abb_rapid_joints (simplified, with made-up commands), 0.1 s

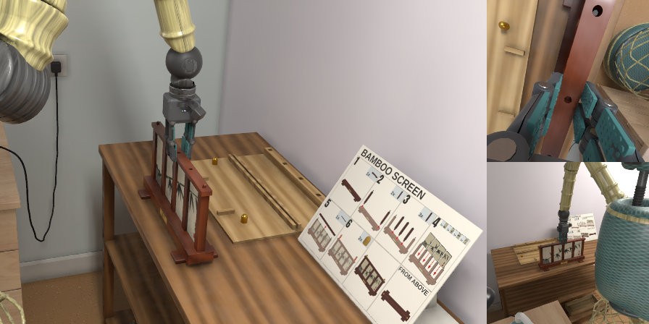R joints 146 2 -17 133 30 -16 90, 515 -353 214, 0 0 -100, -71 71 0, 25. Torso joints 738. Base. Camera -718 -955 849, 85 30 -43, 37 -92 10
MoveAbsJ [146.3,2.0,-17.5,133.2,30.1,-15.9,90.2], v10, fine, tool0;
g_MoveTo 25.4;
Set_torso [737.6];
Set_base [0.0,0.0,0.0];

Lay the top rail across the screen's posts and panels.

MoveAbsJ [145.8,2.4,-17.2,133.2,30.3,-15.2,90.1], v40, fine, tool0;
g_MoveTo 0.0;
